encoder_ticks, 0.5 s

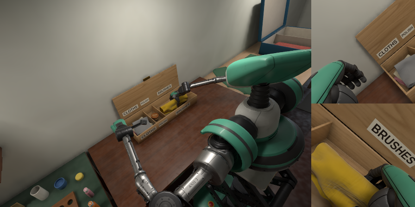R joints 80 30 -85 84 42 -63 62, 625 -79 840, 1 0 -100, 100 2 1, 39, tips 16 21 124, 21 76 126, 4 74 125, -13 72 122, -28 71 109. L joints 85 99 -74 114 86 -39 9, 512 413 1028, 29 -5 -95, -94 16 -30, 49, tips 15 -14 124, 21 -79 125, 4 -79 125, -13 -79 121, -28 -82 109. Torso joints 237. Base. Camera -99 560 1692, 64 -40 -65, -63 -76 -15
2956,2391,1078,3001,2530,1328,2757,39,16,21,124,21,76,126,4,74,125,-13,72,122,-28,71,109,3015,3169,1209,3343,3022,1608,2155,49,15,-14,124,21,-79,125,4,-79,125,-13,-79,121,-28,-82,109,237,0,0,2048

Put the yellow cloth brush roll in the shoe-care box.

2960,2405,1057,3031,2523,1329,2784,24,16,36,121,21,67,124,4,70,124,-13,70,121,-28,72,109,3016,3170,1211,3344,3024,1606,2155,49,15,-14,124,21,-79,125,4,-79,125,-13,-79,121,-28,-82,109,236,0,0,2048
